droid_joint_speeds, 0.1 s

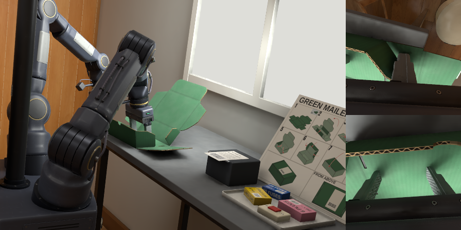R joints -42 53 8 77 -33 61 59, 452 153 16, 21 2 -98, -9 100 0, 80. L joints 7 8 -17 109 1 54 -19, 393 333 26, 14 -24 -96, -10 96 -26, 0. Torso joints 350. Base. Camera -486 -1507 524, 52 82 -21, 85 -51 13

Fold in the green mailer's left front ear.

[0.00, 0.00, 0.00, 0.00, 0.00, 0.00, 0.00, 0.27, -0.02, 0.35, 0.09, -0.39, 0.16, 0.38, 0.07, 1.00, 0.000, 0.000, 0.000, 0.00]
